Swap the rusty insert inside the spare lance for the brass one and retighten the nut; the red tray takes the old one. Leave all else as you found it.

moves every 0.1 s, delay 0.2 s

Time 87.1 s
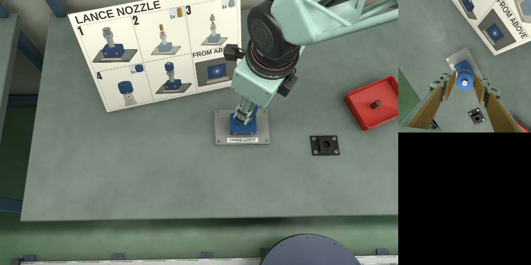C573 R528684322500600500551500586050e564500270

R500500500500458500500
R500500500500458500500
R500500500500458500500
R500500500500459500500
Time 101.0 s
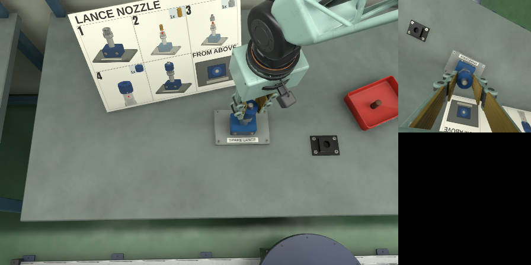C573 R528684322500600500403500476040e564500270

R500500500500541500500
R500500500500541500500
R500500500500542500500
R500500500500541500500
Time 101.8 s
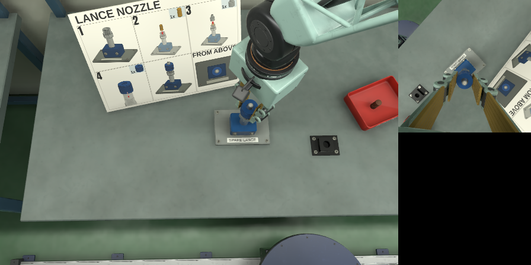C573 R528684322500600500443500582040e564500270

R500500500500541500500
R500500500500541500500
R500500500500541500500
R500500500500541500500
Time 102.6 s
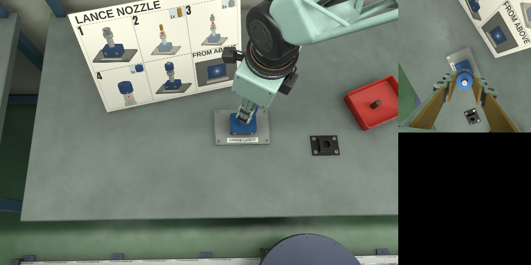C573 R528684322500600500555500583040e563500270

hold
hold
hold
R500500500500488500500
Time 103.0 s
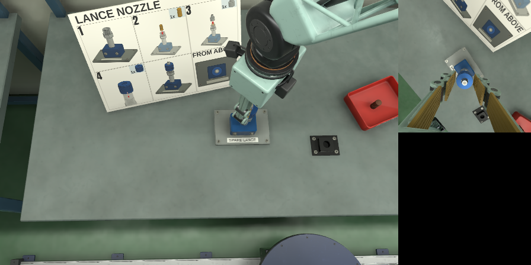C573 R528684322500600500565500576050e563500270

R500500500500472500500
R500500500500461500500
R500500500500458500500
R500500500500458500500
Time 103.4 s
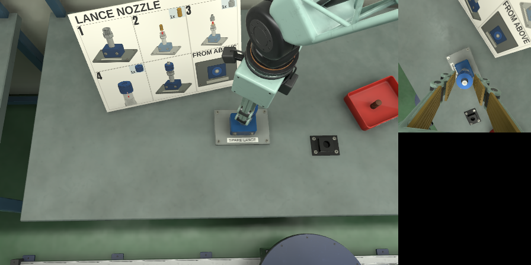C573 R528684322500600500544500590050e563500270

R500500500500458500500
R500500500500458500500
R500500500500459500500
R500500500500459500500
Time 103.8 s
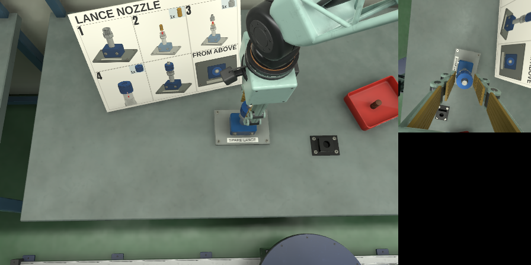C573 R528684322500600500483500599050e563500270

R500500500500458500500
R500500500499458500500
R500500500499459500500
R500500500500459500500
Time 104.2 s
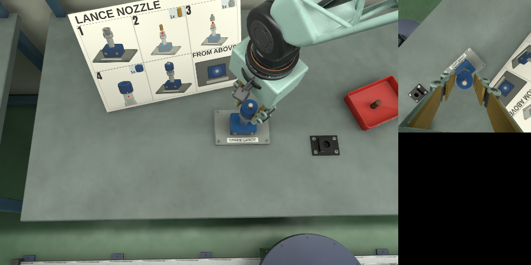C573 R528684322500600500430500571050e564500270

R500500500500458500500
R500500500500458500500
R500500500500459500500
R500500499500459500500
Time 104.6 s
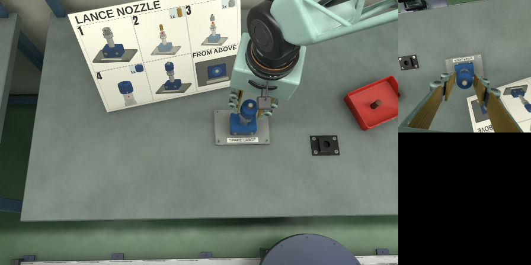C573 R528684322500600500402500518050e564500270

R500500500500458500500
R500501501500458500500
R500500500500459500500
R500500500500459500500
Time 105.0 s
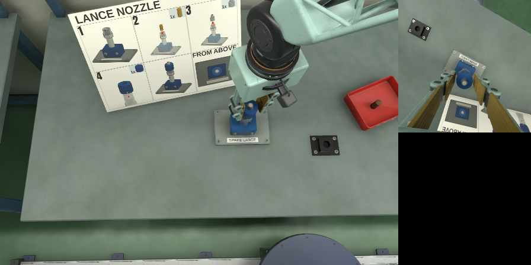C573 R528684322500600500409500458050e564500270

R500500500500458500500
R500500500500458500500
R500500500500459500500
R500500500500459500500
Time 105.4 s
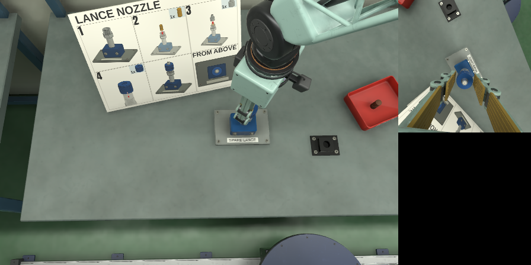C573 R528684322500600500450500413050e564500270

R500500500500458500500
R500500500500458500500
R500500500500459500500
R500500500500459500500
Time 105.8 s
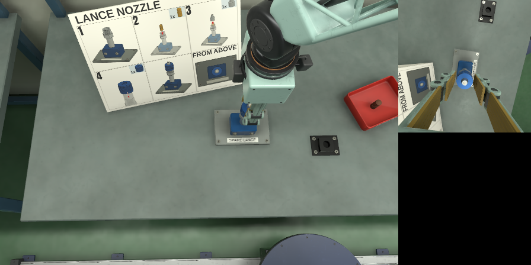C573 R528684322500600500509500400050e564500270

R500500500500459500500
R500500500500458500500
R500500500500458500500
R500500500500464500500
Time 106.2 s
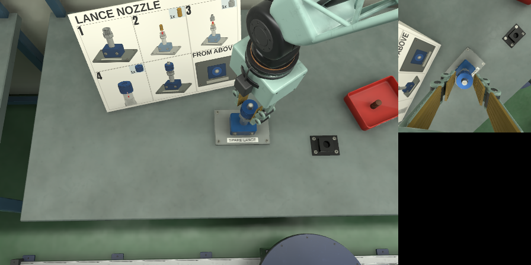C573 R528684322500600500564500423050e564500270

R500500500500479500500
R500500500
hold
hold
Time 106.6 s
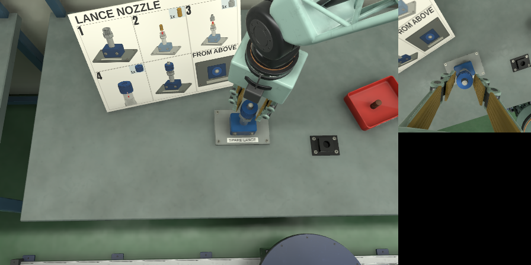C573 R528684322500600500590500456050e563500270

R500500500500500500479
hold
hold
hold
hold
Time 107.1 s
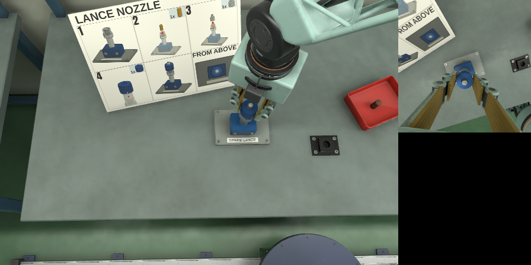C573 R528684322500600500590500456041e563500270

hold
R500500500500505500500
R500500500500520500500
R500500500500534500500
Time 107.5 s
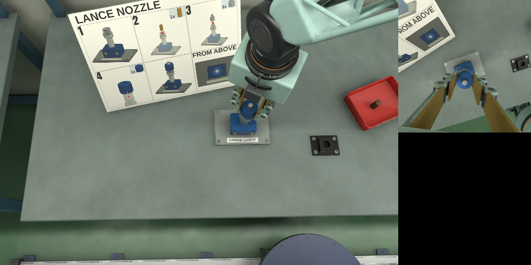C573 R528684322500600500590500456041e563500270

R500500500500541500500
R501500500500542500500
R501500500500541500500
R500500500500541500500
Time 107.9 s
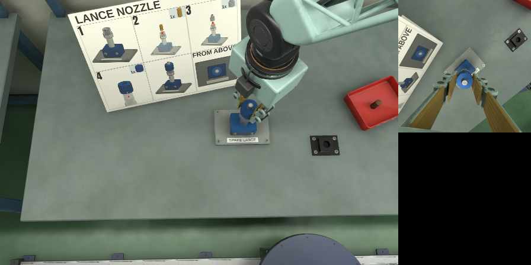C573 R528684322500600500558500419041e563500270

R500500500500541500500
R500500500500541500500
R501500500500541500500
R501500500500541500500
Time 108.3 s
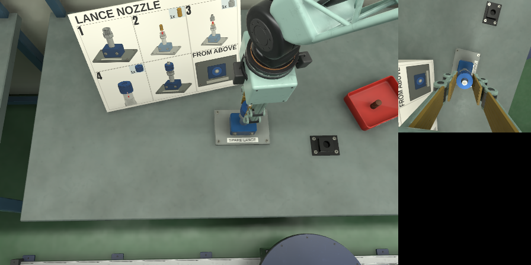C573 R528684322500600500502500400041e564500270

R500500500500541500500
R500500500500541500500
R500500500500541500500
R501500500500541500500
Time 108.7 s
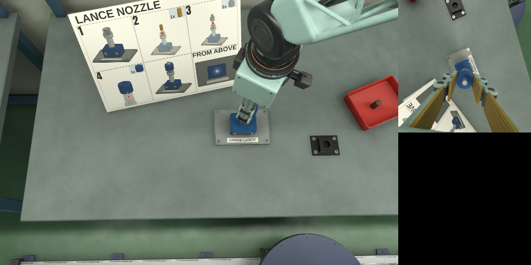C573 R528684322500600500445500417041e564500270

R500500500500541500500
R500500500500541500500
R500500500500541500500
R500500500500541500500
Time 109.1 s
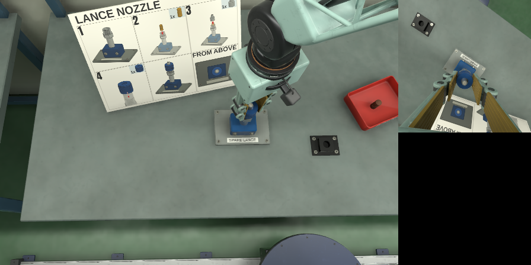C573 R528684322500600500407500463041e564500270

R500500500500541500500
R500500500500541500500
R500500500500541500500
R500500500500541500500
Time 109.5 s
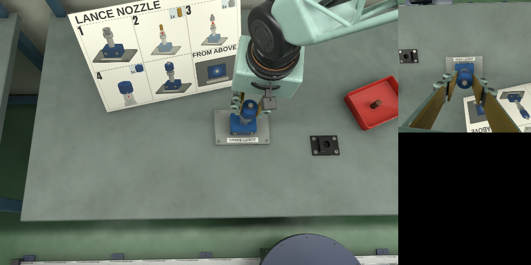C573 R528684322500600500402500522041e564500270

R500500500500541500500
R500500500500541500500
R500500500500541500500
R500500500500541500500
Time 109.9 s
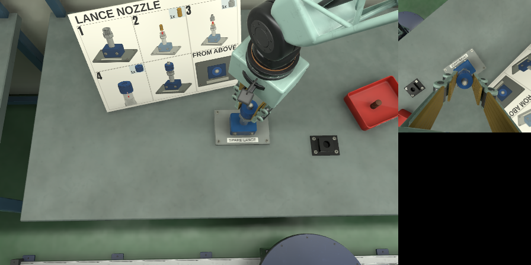C573 R528684322500600500438500578041e564500270

R500500500500541500500
R500500500500541500500
R500500500500541500500
R500500500500541500500
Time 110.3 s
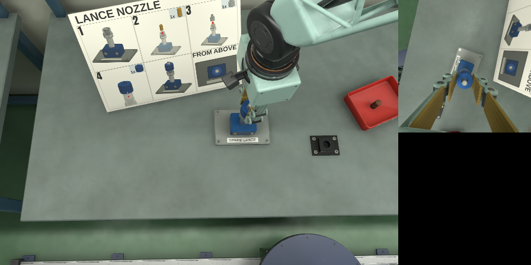C573 R528684322500600500485500599041e563500270

R500500500500541500500
R500500500500541500500
R500500500500532500500
R500500500500519500510
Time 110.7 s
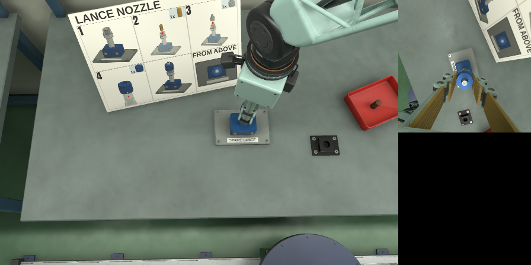C573 R528684322500600500544500590041e563500270

R500500500500508500509
hold
hold
hold
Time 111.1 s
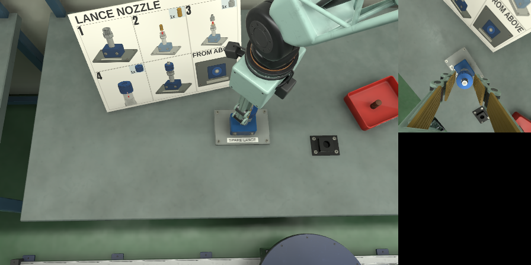C573 R528684322500600500565500576050e563500270

R500500500500486500500
R500500500500469500500
R500500500500459500500
R500500500500457500500
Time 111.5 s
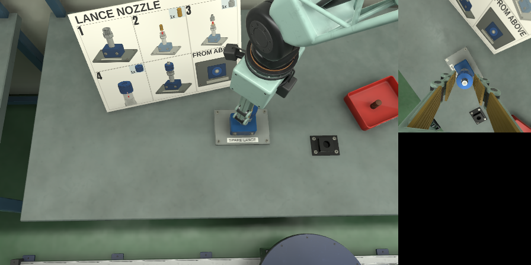C573 R528684322500600500555500584050e563500270

R500500500500457500500
R500500500500458500500
R500500500499458500500
R500500500499457500500
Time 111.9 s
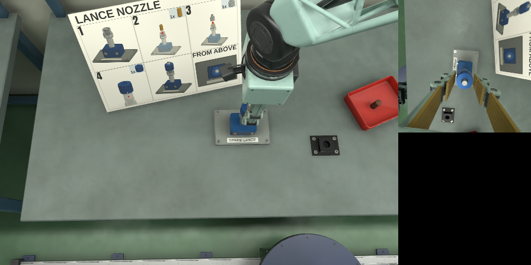C573 R528684322500600500495500600050e563500270

R500500500500457500500
R500500500500458500500
R500500500500458500500
R500500500500457500500
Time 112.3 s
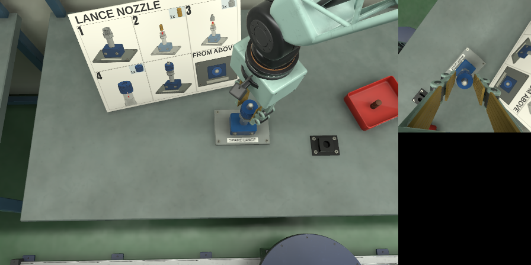C573 R528684322500600500438500578050e563500270

R500500500500457500500
R500500500500458500500
R500500500500458500500
R500499500500458500500
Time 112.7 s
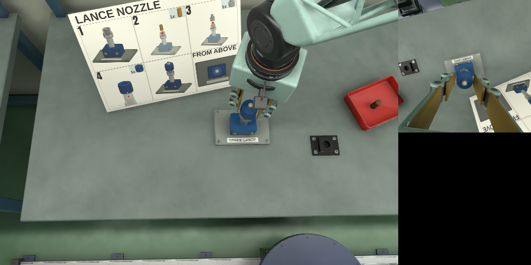C573 R528684322500600500404500527050e563500270

R500500500500458500500
R500501500500458500500
R500500500500457500500
R500499500500457500500
